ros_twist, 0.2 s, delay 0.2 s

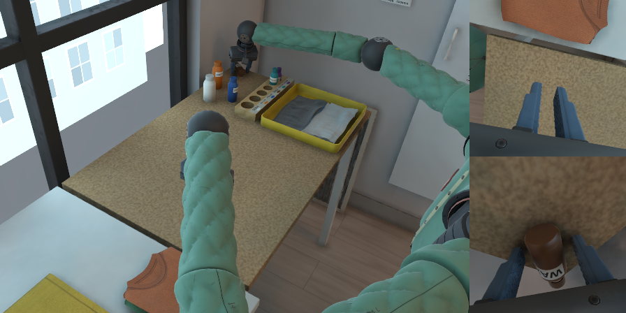R 1052 -551 798, 23 -21 -95, 69 73 0, 58. L 617 344 952, 0 0 -100, 100 0 0, 16. Base. Camera 225 941 1661, 38 -69 -62, -85 -52 6

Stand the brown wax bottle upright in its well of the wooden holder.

right_twist: {linear: {x: 0.000, y: 0.000, z: 0.000}, angular: {x: 0.00, y: 0.01, z: 0.00}}
right_gripper: {position: 0.052}
left_twist: {linear: {x: 0.000, y: 0.000, z: 0.000}, angular: {x: 0.00, y: 0.00, z: 0.00}}
left_gripper: {position: 0.016}
cmd_vel: {linear: {x: 0.000, y: 0.000}, angular: {z: 0.00}}
